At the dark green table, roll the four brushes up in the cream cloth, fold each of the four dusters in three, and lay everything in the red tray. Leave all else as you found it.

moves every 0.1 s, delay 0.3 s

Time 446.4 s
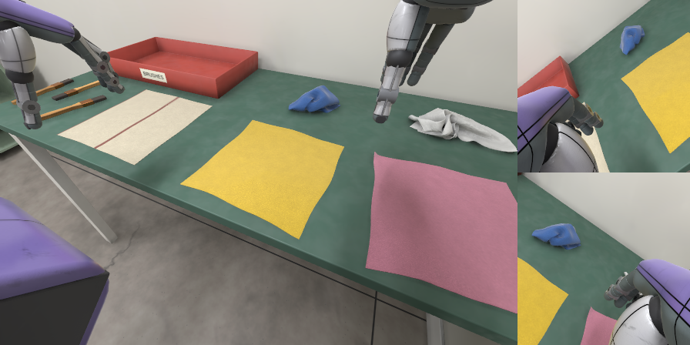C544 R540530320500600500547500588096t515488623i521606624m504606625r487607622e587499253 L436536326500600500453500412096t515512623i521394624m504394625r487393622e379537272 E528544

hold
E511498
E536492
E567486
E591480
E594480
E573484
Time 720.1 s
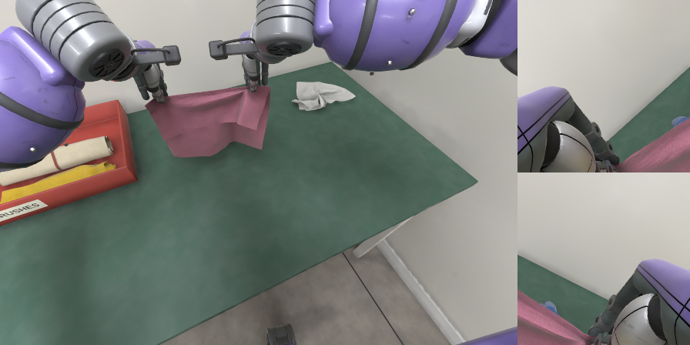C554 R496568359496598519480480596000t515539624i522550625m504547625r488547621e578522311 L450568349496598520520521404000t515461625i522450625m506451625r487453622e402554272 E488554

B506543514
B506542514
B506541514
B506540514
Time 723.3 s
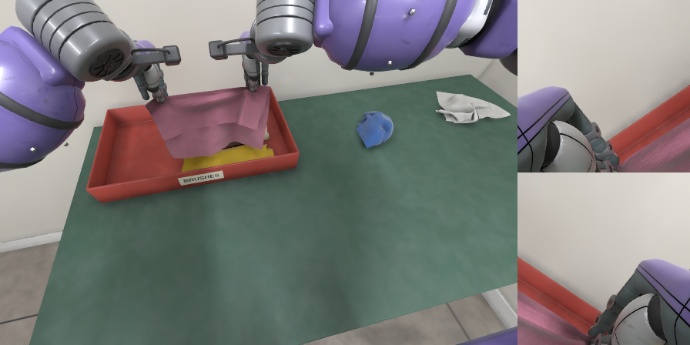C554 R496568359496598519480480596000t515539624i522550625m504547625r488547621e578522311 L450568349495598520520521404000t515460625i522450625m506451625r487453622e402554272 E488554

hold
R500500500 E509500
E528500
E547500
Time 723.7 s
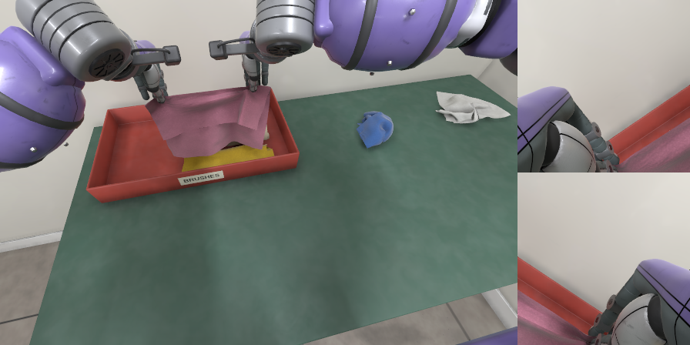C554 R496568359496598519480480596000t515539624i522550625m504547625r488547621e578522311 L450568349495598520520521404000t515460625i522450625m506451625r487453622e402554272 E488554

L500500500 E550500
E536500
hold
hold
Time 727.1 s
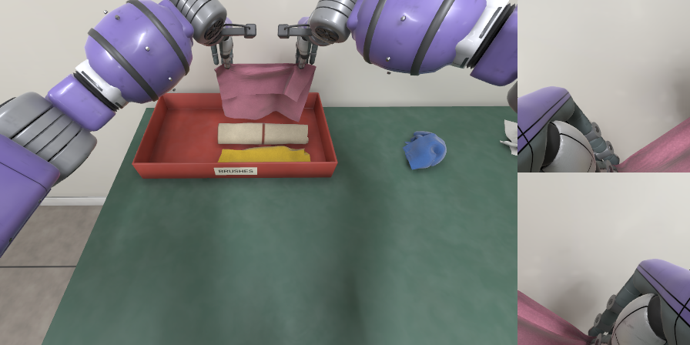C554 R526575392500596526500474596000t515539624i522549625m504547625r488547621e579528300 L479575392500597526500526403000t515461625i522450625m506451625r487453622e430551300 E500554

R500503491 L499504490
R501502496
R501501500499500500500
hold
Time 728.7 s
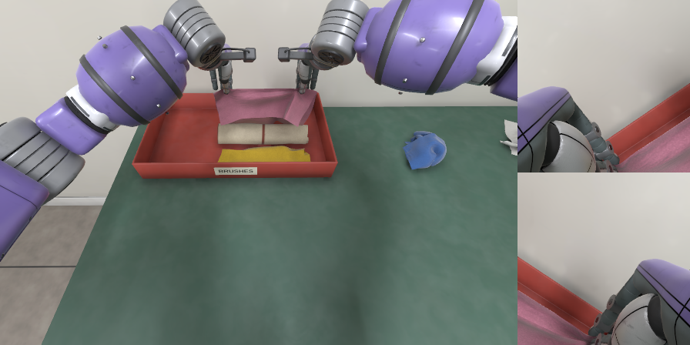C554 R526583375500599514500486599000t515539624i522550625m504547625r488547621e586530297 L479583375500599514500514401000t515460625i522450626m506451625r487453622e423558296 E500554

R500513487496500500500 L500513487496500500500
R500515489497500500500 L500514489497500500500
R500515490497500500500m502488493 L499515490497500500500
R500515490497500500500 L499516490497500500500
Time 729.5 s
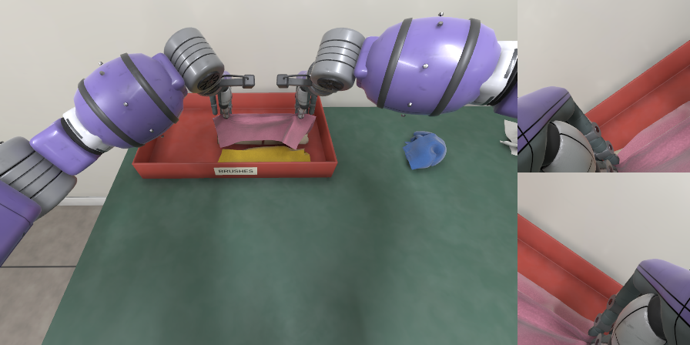C554 R526593365500600505501495600000t514539624i522550625m503547625r488547621e588533296 L479593365500600506500506400000t515460625i522450626m506451626r487453622e420562292 E500554

R501516490497500500500e501503499 L500516490497500500500
R501517491497500500500 L500516491497500500500m499513493
R500516492497499500500 L500516492497500500500
R500516494497500500500 L500516494496500500500
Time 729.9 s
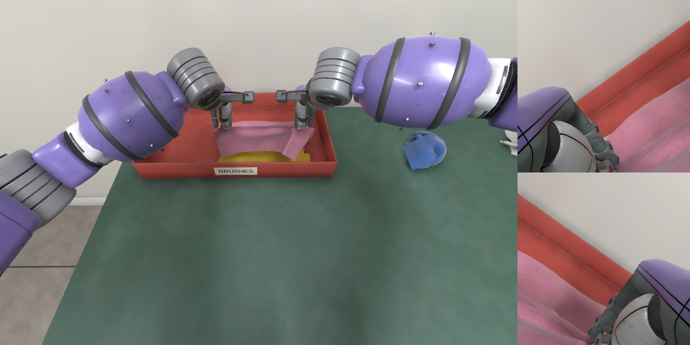C554 R526600360500600501501499600000t514539624i522550625m503547625r488547621e589536295 L479600360500600502500502400000t515460625i522450626m506451626r487453622e419566289 E500554

R500514496497500500500 L500515495496500500500
R500511497497500500500 L500511497497500500500
R500507498 L499507499498500500500
R500503499499500500500
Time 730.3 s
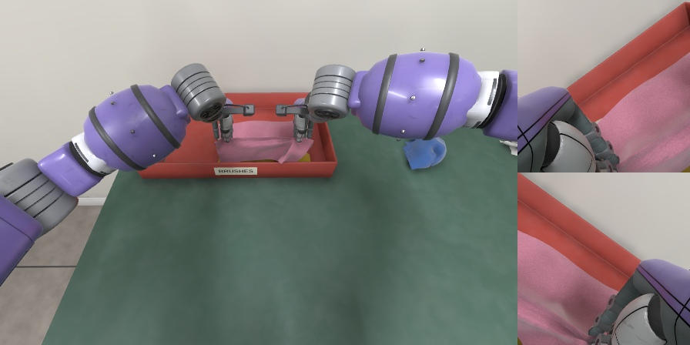C554 R526606357500600498501502600000t514539624i522550626m503547625r488547621e589538295 L479606357500600497500497400000t515460624i522450626m505451626r487453622e419568288 E500554

hold
L500500500
hold
hold
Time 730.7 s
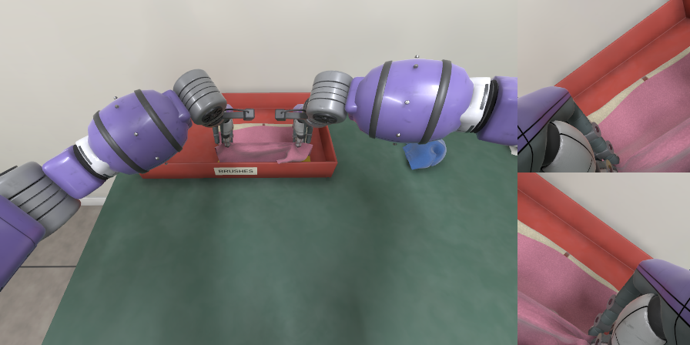C554 R526609356500600495501505600000t514539624i522550626m503547625r488547621e588539295 L479609356500600495500495400000t515460624i522450626m505451626r487453622e419569288 E500554

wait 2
R500497500 L500496500
R500492500501500500500 L500492500501500500500e497495503
R500487500 L500487500502500500500
R501485500502499500500 L500485500502500501500
R501484501502499499500 L500483501502501501500
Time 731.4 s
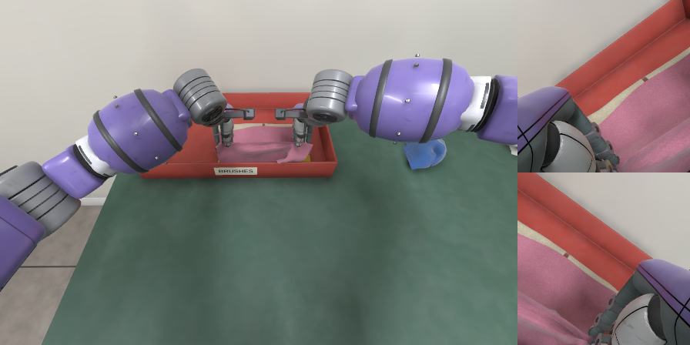C554 R526608356500600495501505600000t514540624i522550626m503547625r488547621e588539295 L479608356500600495500495400000t515460624i522450626m505451626r487453622e419568288 E500554

R500485501502500499500e501490500 L500484501502501500500
R499484502502500500500e501489500 L500484501502500500500
R500483502502500500500 L500484501502500500500
R501485502502500500500 L500485502502500500500
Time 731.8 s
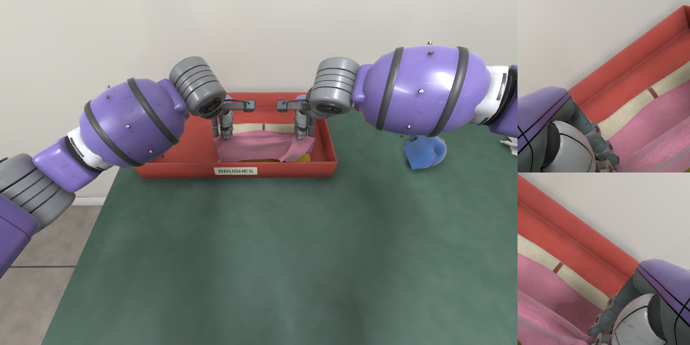C554 R526601357500600498500502600000t514540624i522550625m503547625r488547621e589537294 L479601357500600498499498400000t515460624i522450626m505451626r487453622e418566289 E500554

R501484502503500500500 L500483503503500500500
R500484502503500500500 L500484503503500500500
R500484503503500500500 L500485503503500500500
R500485504503500500500 L500486503503500500500
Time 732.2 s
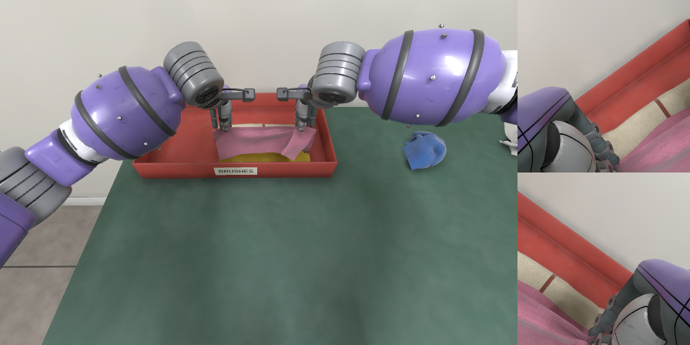C554 R526595358500600501500499600000t514540624i522550625m503547625r488547621e590533294 L479595358500600501499501400000t515460624i522450626m505451626r487453622e418564290 E500554

R501488503 L500487503503500500500
R500490503502500500500 L500489503
R500493502 L500493502501500500500
L500497501
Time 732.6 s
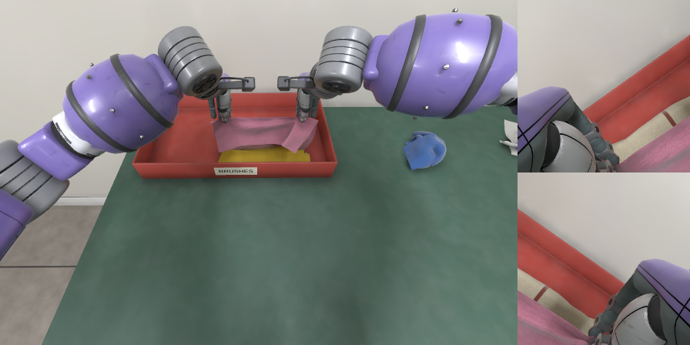C554 R526588359500600506500494600000t514540624i522550625m503547625r488547621e591531294 L479588359500600506499506400000t515460624i522450626m505451626r487453622e418561291 E500554

hold
hold
hold
hold
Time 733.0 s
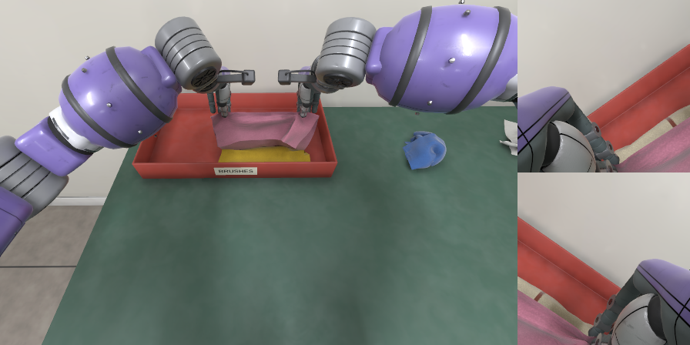C554 R526586360500600507500493600000t514540624i522550625m503547625r488547621e591530294 L479586360500600507500507400000t515460624i522450626m505451626r487453622e418561292 E500554

hold
hold
hold
hold
hold
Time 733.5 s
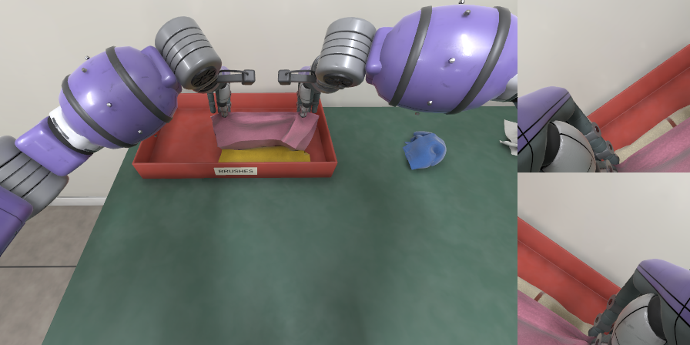C554 R526586360500600507500493600000t514540624i522550625m503547625r488547621e591530294 L479586360500600507500507400000t515460624i522450626m505451626r487453622e418561292 E500554

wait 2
R500502501 L499503500
R500506502 L499507501
R500510502499500500500 L499511502499500500500
R501513502498500500500 L500512503498500500500
R501514502e497503502 L500514503
R501514502499500500500 L500514502499500500500
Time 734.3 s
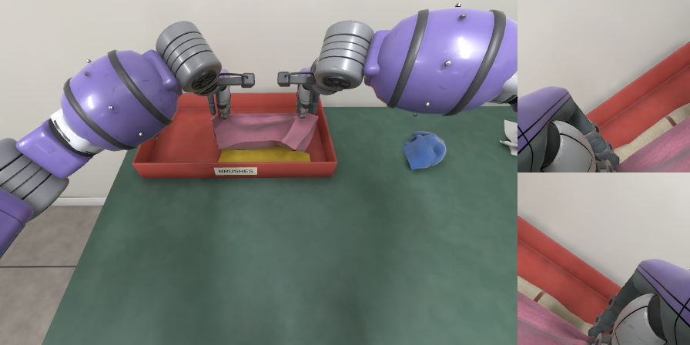C554 R526588360500600506500494600000t514540624i522550625m503547625r488547621e590531294 L479589360500600506499506400000t515460624i522450626m505451626r487453622e418562291 E500554

R500513502499500500500 L500514501498500500500
R500514501498500500500 L500514501498500500500
R500514500498500500500 L500514500498500500500e500501500
R500515499497500500500 L499514500497500500500
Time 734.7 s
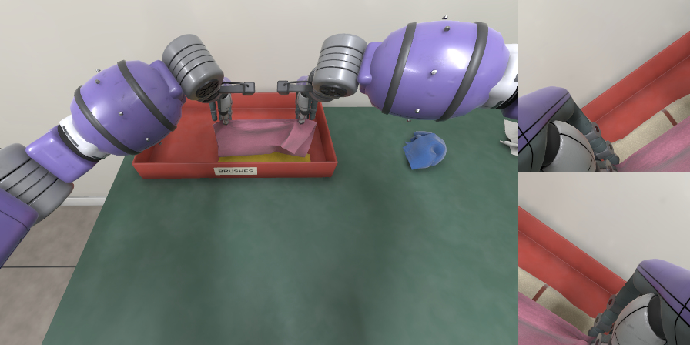C554 R526593361500600504500496600000t514540624i522550625m503547625r488547621e590532295 L479593361500600504500504400000t515460624i522450626m505451626r487453622e419563291 E500554

R500514499497500500500 L499513500497500500500
R501514500497500500500 L500514500497500500500
R501514500497500500500 L500515500497500500500
R501515500497500500500 L500514500
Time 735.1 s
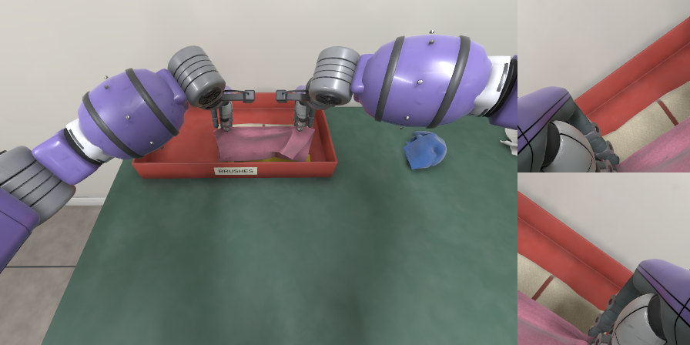C554 R526599361500600501500499600000t514540624i522550625m503547625r488547621e588535295 L479599361500600500500500400000t515460624i522450626m505451626r487453622e419564290 E500554

R500514501498500500500 L499514500498500500500
R500514501498500500500 L499514500497500501500
R500514501497500500500e494503503 L500515501497500501500
R501514502497500500500 L500514502497500500500
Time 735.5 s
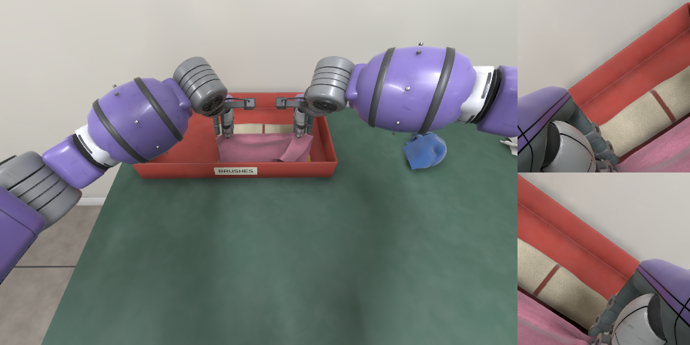C554 R526605361500600496500504600000t514540624i522550625m503547625r488547621e587538296 L479605361500600497500497400000t515460624i522450626m505451626r487453622e420566290 E500554

R501514503497500500500 L500514503497500500500
R500514504497500500500 L499513504497500500500
R500512506496500500500 L500513506496500500500
R500511508496500500500 L500512508496500500500
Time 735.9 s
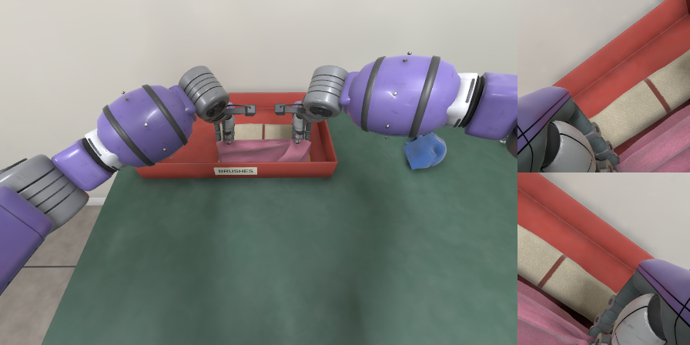C554 R526612361500600492500508600000t514540624i522550626m503547625r488547621e584540297 L479612361500600492500492400000t515460624i522450626m505451626r487453622e423568290 E500554

R501511510496500500500 L500511510496500500500
R501511511496500500500 L500510511496500500500
R501510511496500500500 L500510511496500500500
R501510510496500500500 L500510510496500500500
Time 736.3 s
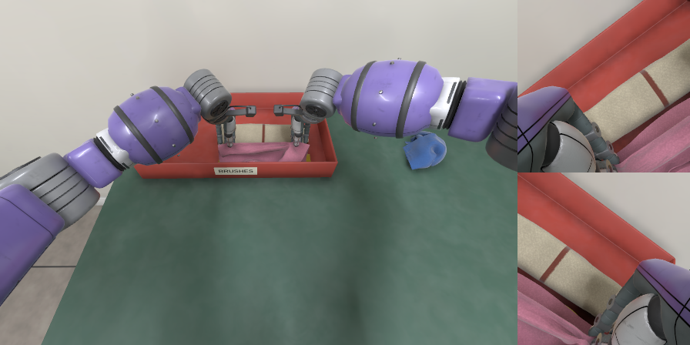C554 R526617364500599486500514599000t514540624i522550626m503547625r488547621e580543298 L479617364500599486500486401000t515460624i522450626m505451626r487453622e427568291 E500554

R501510509497500500500 L500510509497500500500
R500509508497499500500 L500508508497500500500
R500507506 L499506506
R500504504499500499500 L500504504499500500500
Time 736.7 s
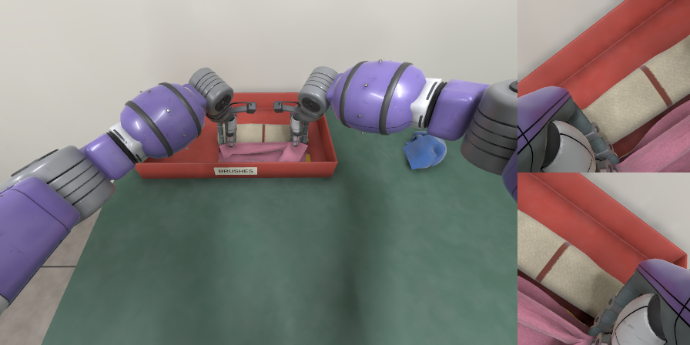C554 R526621368500598480500520598000t514540624i522550626m503547625r488547621e576545300 L479621368500598480500480402000t515460624i522450626m505451626r487453622e431567294 E500554

R501502502 L500503502
hold
R501500500500500500500
hold
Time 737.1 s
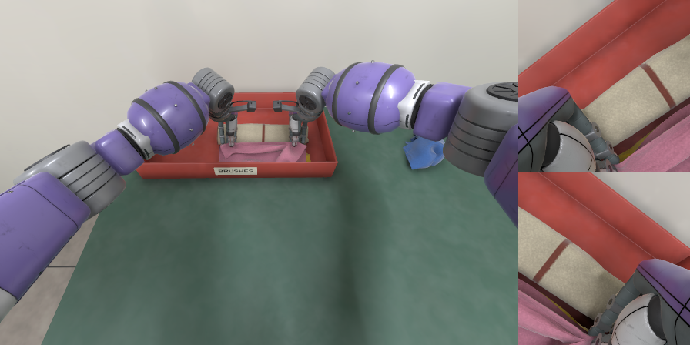C554 R526623370500598478500522598000t514540624i522550626m503547625r488547621e571547301 L479623370500597478500478403000t515460624i522450626m505451626r487453622e435566295 E500554

R500500500
R500499500 L499499499
R500494497501500500500 L499494497501500500500
R500487494503500500500e513489498 L500487494503500500500
R500480490506500500500e519485496 L500480491506500500500
R500474489507500500500 L500474489507500500500
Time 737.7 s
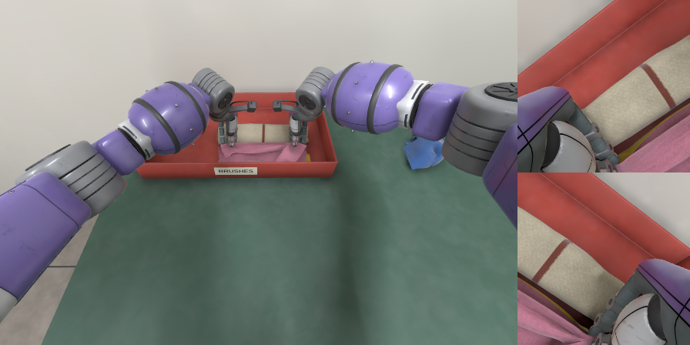C554 R526623370500598478500522598000t514540624i522550626m503547625r488547621e572546301 L479623370500598478500478402000t515460624i522450626m505451626r487453622e434566295 E500554

R500471490507500501500 L499471491507500500500e481494496
R500471492507500501500 L499471493507500500500e484493498
R500470494507500500500 L500470495507500500500e487493499
R500470495506500500500 L500470495506500500500
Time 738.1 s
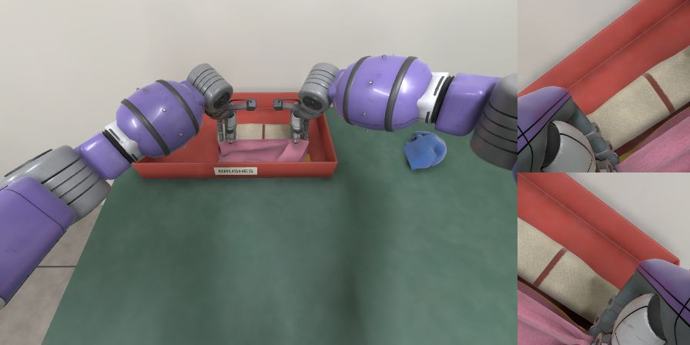C554 R526615367500599485500515599000t514540624i522550626m503547625r488547621e578542299 L479616367500599485500485401000t515460624i522450626m505451626r487453622e429567293 E500554

R500470496505500500500 L500470496505500500500
R501469497506500500500 L500469496506500500500
R500470497506500500500 L500470497506500500500
R500471497505500500500e507485497 L500470497506500500500
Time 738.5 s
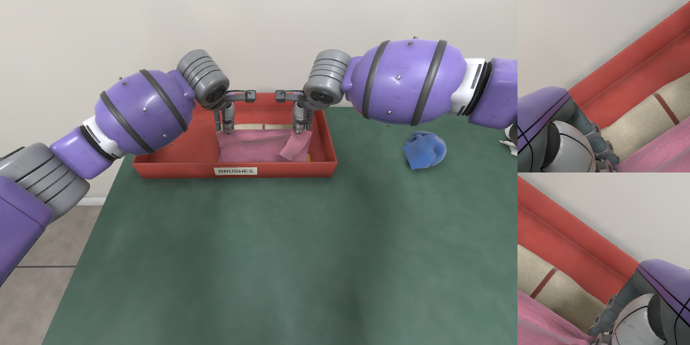C554 R526602364500600496500504600000t514540624i522550626m503547625r488547621e586535297 L479602364500600496500496400000t515460624i522450626m505451626r487453622e422563292 E500554

R500470497505500500500 L500470497505500500500
R500471497505500500500 L499471497505500501500
R500470497505500500500 L499470498505500501500
R500469497505500500500 L500469498505500500500e496487504
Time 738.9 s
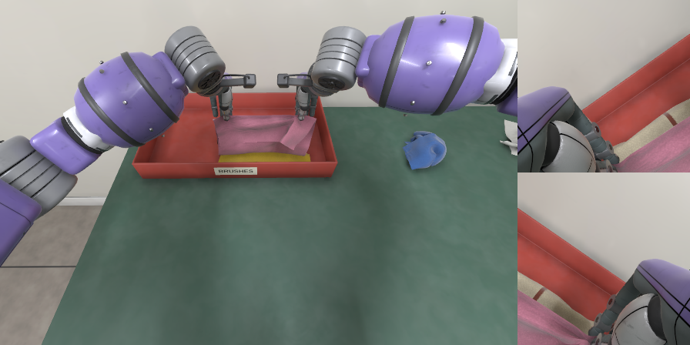C554 R526590364500600504500496600000t514540624i522550625m503547625r488547621e589531295 L479590363500600504500504400000t515460624i522450626m505451626r487453622e420561293 E500554

R500471497505500500500 L500470497505500500500e496487504
R500470498505500500500 L500470498505500500500e497488504
R501473498505500499500 L500473498505500500500
R500475499504499499500 L500476499504500500500
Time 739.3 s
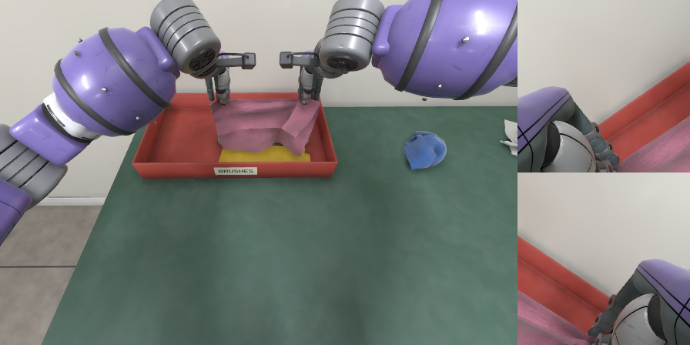C554 R526578362500599511501489599000t514540624i522550625m503547625r488547621e591526294 L479578363500599512500512401000t515460624i522450626m505451626r487453622e418557294 E500554

R500482499503500500500 L499482499503500500500
R500487500502500500500e502492498 L500487499
R500494500501500500500 L500494500501500500500
L500497500
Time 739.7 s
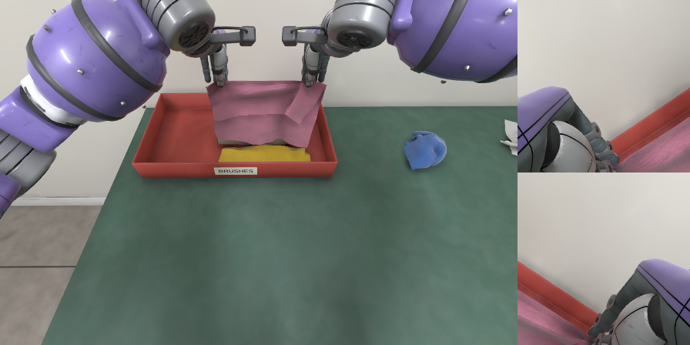C554 R526565362500598519500481598000t514540624i522550625m503547625r488547621e593521292 L479565362500598519500519402000t515460624i522450626m505451626r487453622e418552296 E500554

hold
hold
hold
hold
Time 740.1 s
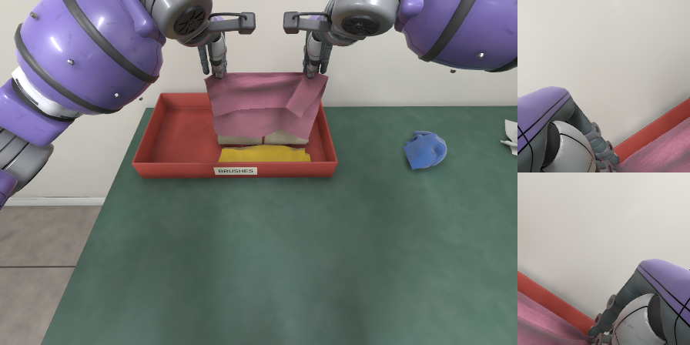C554 R526562362500598520500480598000t514540624i522550625m503547625r488547621e593519292 L479562362500598520500520402000t515460624i522450626m505451626r487453622e418551296 E500554

B497500500
B487500500
B471500500
B456500501
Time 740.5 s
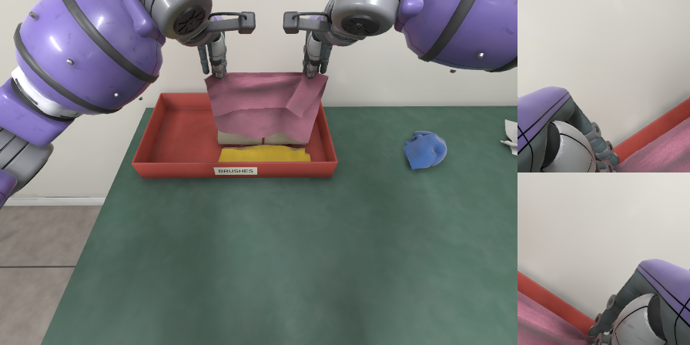C554 R526562362500598520500480598000t514540624i522550625m503547625r488547621e593519292 L479562362500598520500520402000t515460624i522450626m505451626r487453622e418551296 E500554

B447500501
R501498496 B445500501
B451500501
B465500501
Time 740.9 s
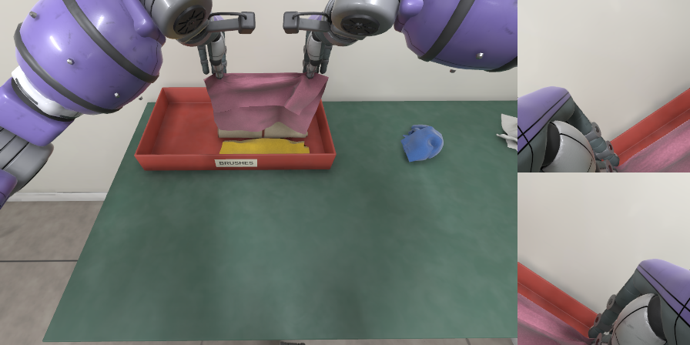C554 R526563362500598520500480598000t514540624i522550625m503547625r488547621e593519289 L479563362500598520500520402000t515460624i522450626m505451626r487453622e418551292 E500554

B482500500
hold
hold
hold
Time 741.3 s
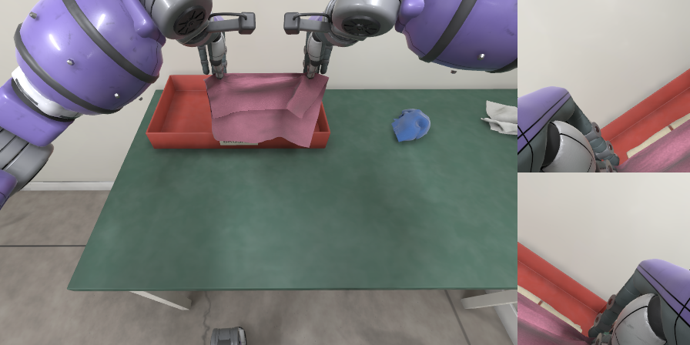C554 R526562362500598521500479598000t514540624i522550625m503547625r488547621e593519293 L479562362500598521500521402000t515460624i522450626m505451626r487453622e418551297 E500554

hold
hold
hold
hold
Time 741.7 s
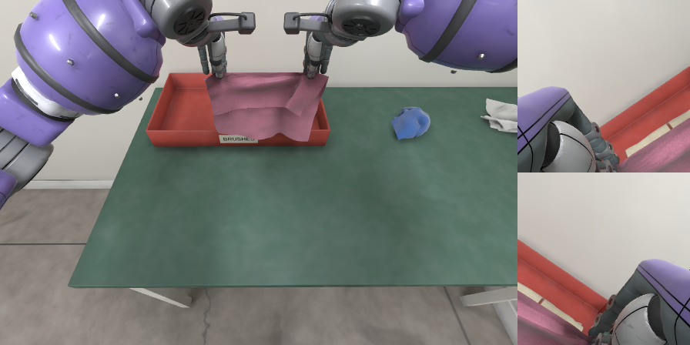C554 R526563362500598520500480598000t514540624i522550625m503547625r488547621e593519291 L479563362500598520500520402000t515460624i522450626m505451626r487453622e418551295 E500554

hold
hold
hold
R500500500 L500500500
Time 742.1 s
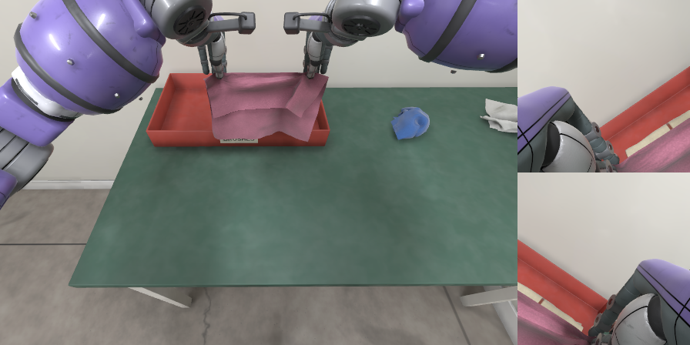C554 R526562362500598520500480598000t514540624i522550625m503547625r488547621e593519292 L479562362500598520500520402000t515460624i522450626m505451626r487453622e418551296 E500554

hold
hold
hold
hold
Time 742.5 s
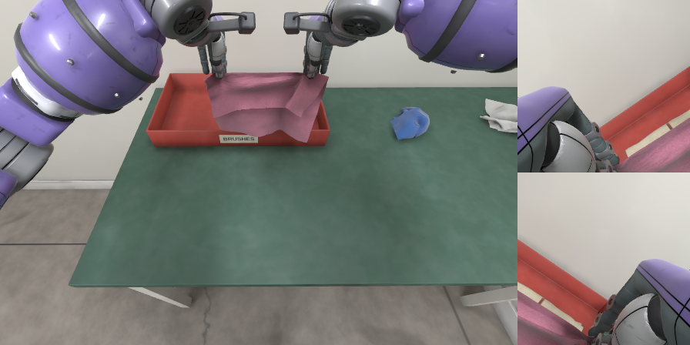C554 R526562362500598520500480598000t514540624i522550625m503547625r488547621e593519292 L479562362500598520500520402000t515460624i522450626m505451626r487453622e418551296 E500554

hold
hold
hold
hold
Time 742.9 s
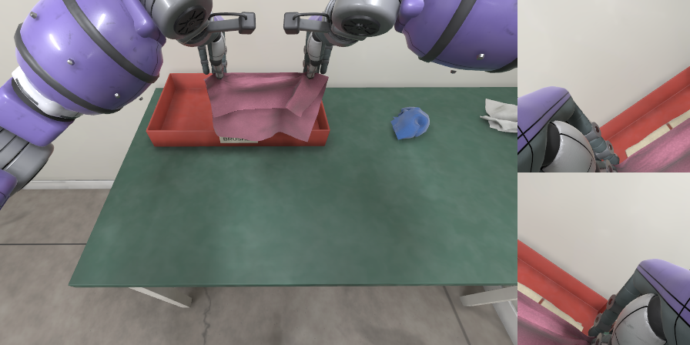C554 R526562362500598520500480598000t514540624i522550625m503547625r488547621e593519292 L479562362500598520500520402000t515460624i522450626m505451626r487453622e418551296 E500554

R500504503 L500504503
R500509506 L500509506
R501515509499500500500 L500515509499500500500
R501517510 L501517511
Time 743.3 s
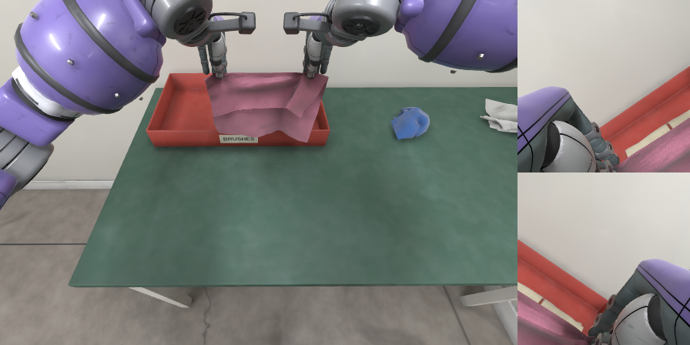C554 R526562362500598520500480598000t514540624i522550625m503547625r488547621e593519292 L479562362500598520500520402000t515460624i522450626m505451626r487453622e418551296 E500554

R501520510499500500500 L501520510499500500500
R501520508499500500500 L500521508499500500500
R500521506499500500500 L500521506499501500500
R500522504499500500500 L500522504499501500500
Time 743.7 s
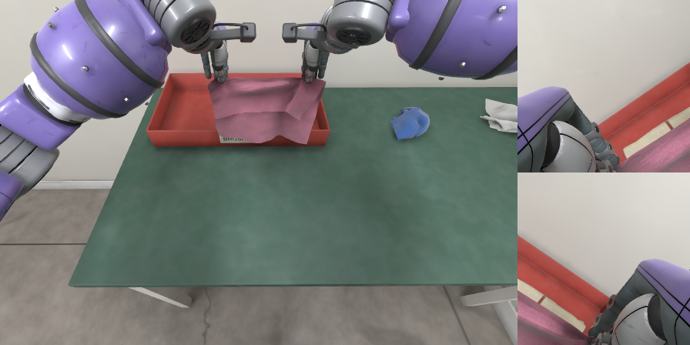C554 R526568365500598519500481598000t514540624i522550625m503547625r488547621e592522293 L479568365500598519500519402000t515460624i522450626m505451626r487453622e419553295 E500554

R500523501e497508502 L500523501499500500500
R500521499498500500500 L500522499498500500500
R500521497498500500500 L499521496498500500500
R500522494498500500500 L499521494498500500500
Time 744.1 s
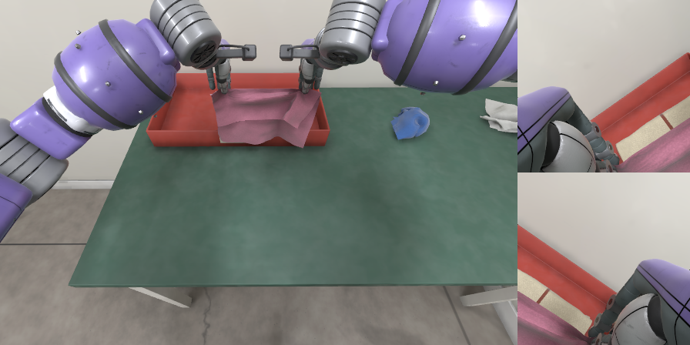C554 R526578368500599517500483599000t514540624i522550625m503547625r488547621e590527294 L480578368500598517499517402000t515460624i522450626m505451626r487453622e420558294 E500554

R500519490498500500500 L500519490498500500500
R500516486498500500500 L500516486498500500500e494505494
R500512482498500500500 L500512482498500500500
R500510480 L500510481
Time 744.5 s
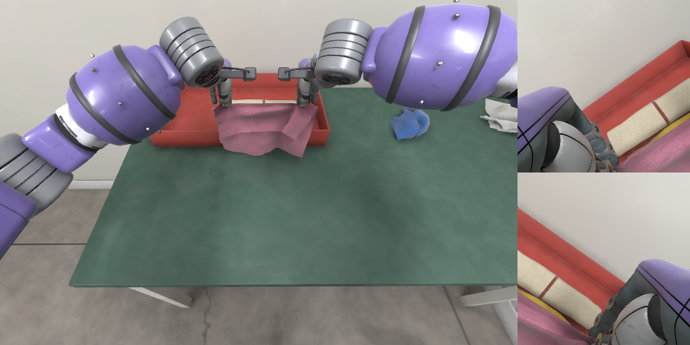C554 R526587366500599515500485599000t514540624i522550625m503547625r488547621e590531294 L479587366500599514500514401000t515460624i522450626m505451626r487453622e419562292 E500554

R501509480499500500500e507501495 L500509480498500500500
R500508480498500500500 L500508479
R500508480498500500500 L500508479498500500500
R500508479498500500500 L499509480
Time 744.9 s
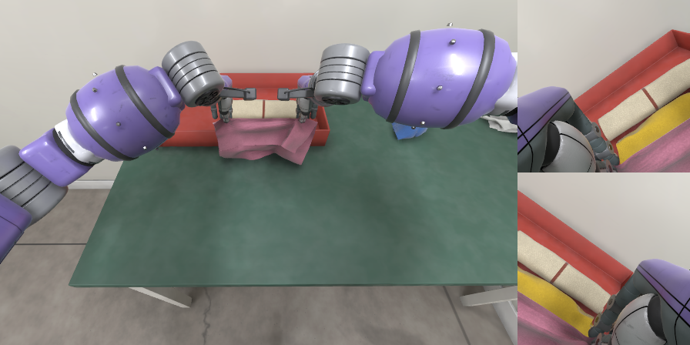C554 R526592359500599512500488599000t514540624i522550625m503547625r488547621e592533293 L479592359500599512499512401000t515460624i522450626m505451626r487453622e417564289 E500554

R500508479498500500500 L500507480498500500500
R501507479498500500500 L500507479498500500500
R500507479 L499507479
R500507478498500500500 L500507478498500500500
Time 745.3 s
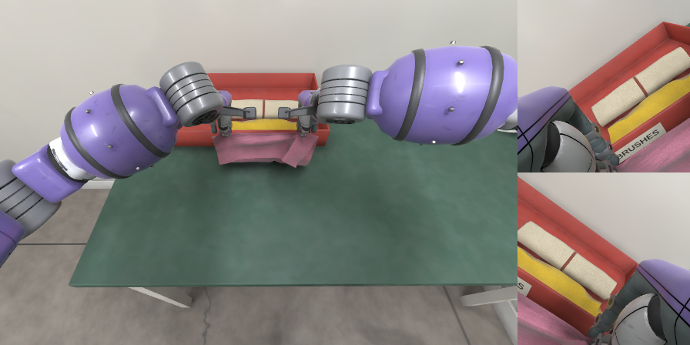C554 R526595349500600510501490600000t514540624i522550625m503547625r488547621e595535291 L479596350500600510500510400000t515460624i522450626m505451626r487453622e413567285 E500554

R500507479498500500500e504501497 L500507479
R500507480498500500500e504500497 L500508479498500500500e494502494
R500508480498500500500 L499508479498500500500
R500508479498500500500 L500507480498500500500
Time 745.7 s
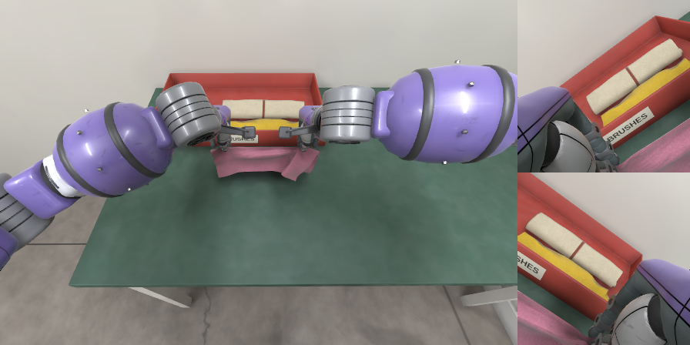C554 R526598342500600508501492600000t514540624i522550625m503547625r488547621e597536289 L479598342500600508500508400000t515460624i522450626m505451626r487453622e412569283 E500554

R500510479498500500500 L500510480498500500500
R500510480498500500500 L500510481498500500500
R500511481497500500500 L500511480497500500500
R500511481 L500511481497500501500
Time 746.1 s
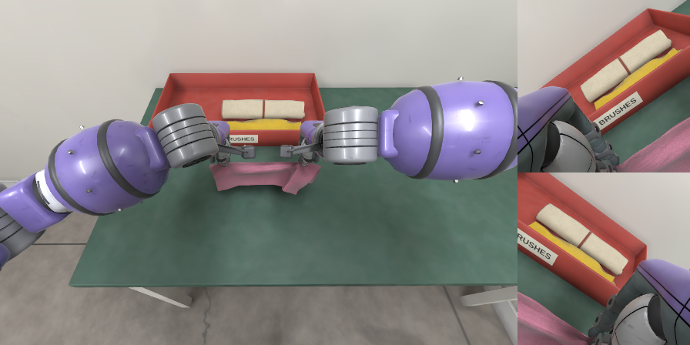C554 R526601333500600505501495600000t514540624i522550625m503547625r488547621e598538288 L479601333500600505500505400000t515460624i522450626m505451626r487453622e409570279 E500554

R500511483498500500500e501504499 L500511483
R500510485498500500500 L500510485498500500500
R500508489 L500508488
R500505492499500500500 L500505492499500500500
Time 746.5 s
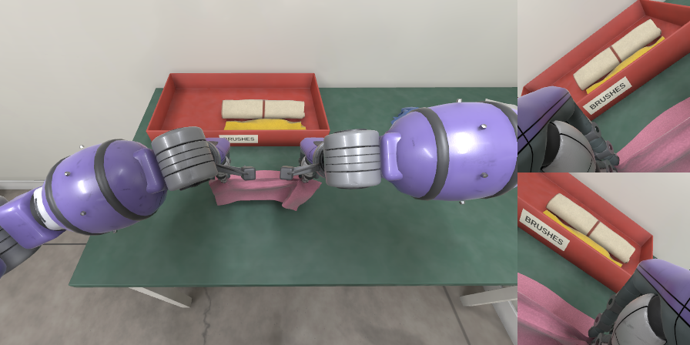C554 R526606323499600502501498600000t514540624i522550625m503547625r488547621e599541286 L479606324500600502500502400000t515460624i522450626m505451626r487453622e408574275 E500554

R500503496
hold
hold
hold
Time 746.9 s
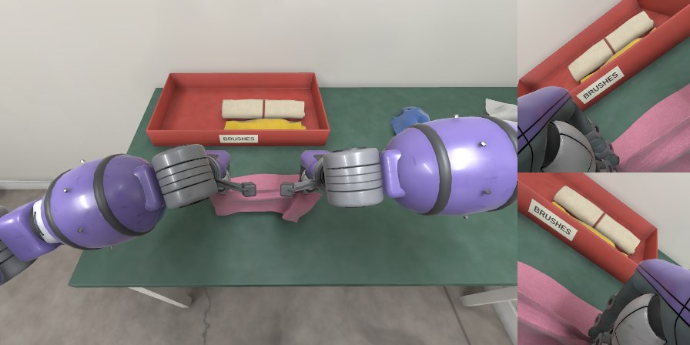C554 R526609319499600501501499600000t514540624i522550625m503547625r488547621e599542286 L479609319500600500500500400000t515460624i522450626m505451626r487453622e408575274 E500554

hold
hold
hold
hold
